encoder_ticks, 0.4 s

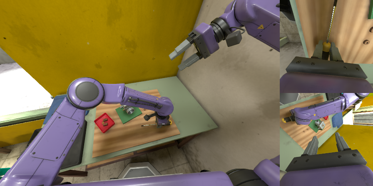R joints 152 55 55 95 8 -96 65, 452 -173 457, 1 69 -72, 0 72 69, 58. L joints 111 -15 59 84 -44 -69 15, 383 -143 52, 0 0 -100, 100 2 0, 27. Torso joints 687. Base. Camera 129 -5 642, 67 -4 -74, -7 -100 0
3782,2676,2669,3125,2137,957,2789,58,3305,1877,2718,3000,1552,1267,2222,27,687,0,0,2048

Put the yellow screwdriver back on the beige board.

3782,2677,2668,3125,2137,957,2789,58,3295,1873,2710,2993,1546,1275,2218,0,687,0,0,2048
